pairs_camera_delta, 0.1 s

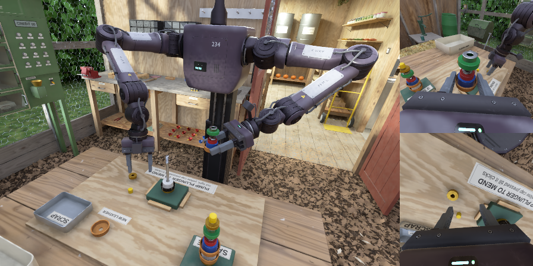R -226 135 752, -2 96 26, 99 -1 14, 63. L 34 41 620, -91 39 -12, -30 -44 84, 48. Base. Camera 540, 5 -89 -45

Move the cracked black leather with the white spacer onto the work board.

R: position x=+30 y=-1 z=-13 rotation rx=-8.9 ry=+0.2 rz=-1.3 | L: position x=+7 y=+1 z=+0 grip=-7 | base forward=+0 left=+0 turn_left=+0.0
